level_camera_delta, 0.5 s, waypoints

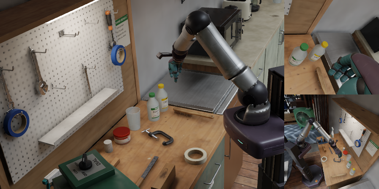R 92 872 1810, 0 100 -1, -18 1 98, 49, tips 15 15 124, 21 79 125, 4 79 125, -12 80 122, -27 82 109. Camera 1213, -4 47 88, 100 9 0

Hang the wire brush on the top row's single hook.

R551651613501574500501t500500500i500500500m500500500r500500500
